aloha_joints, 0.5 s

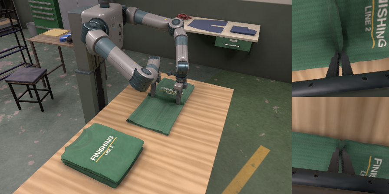R joints 71 30 -102 126 -116 83 108, 416 -99 27, 0 0 -100, 16 99 0, 8. L joints 87 -7 -118 70 -83 63 67, 599 -127 27, 0 0 -100, 16 99 0, 8. Torso joints 760. Base. Camera 719 -1303 872, -23 79 -57, 96 29 1
[1.523, -0.121, -2.066, 1.227, -1.448, 1.092, 1.170, 0.06, 1.245, 0.531, -1.783, 2.195, -2.025, 1.445, 1.881, 0.06, 0.760, 0.000, 0.000, 0.000]

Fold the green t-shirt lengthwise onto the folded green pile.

[1.599, -0.020, -2.048, 1.351, -1.431, 1.111, 1.171, 0.04, 1.306, 0.433, -1.732, 2.181, -1.927, 1.495, 1.938, 0.04, 0.760, 0.000, 0.000, 0.000]
